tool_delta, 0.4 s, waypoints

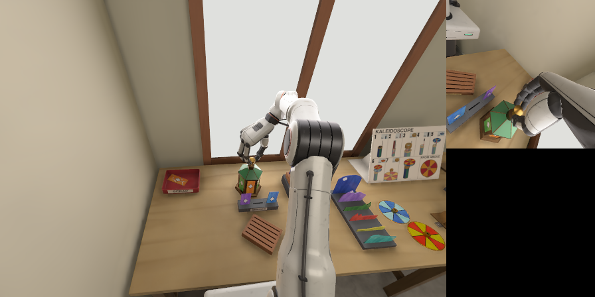R 136 601 639, -1 100 1, -94 -1 -35, 21, tips 22 43 176, 34 86 178, 9 85 177, -14 61 80, -31 59 72. Base. Camera 819, 0 64 77, 100 0 0

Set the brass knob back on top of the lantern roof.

R497497500500500500484t502518495i498489497m499492497r500500500l501500500 B500500500
